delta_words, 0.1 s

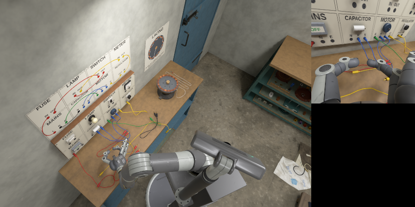R -211 1411 488, -49 30 82, 85 -4 52, 19, tips 0 -22 158, 30 124 158, 0 20 160, -30 122 159. Base. Camera 2381, 6 85 53, 100 -7 0

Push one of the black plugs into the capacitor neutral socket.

R right 38 down 2 away 34 tipnear 1 cw 5 tipright 1 close 1t500500500i500501500m500500500r500504497
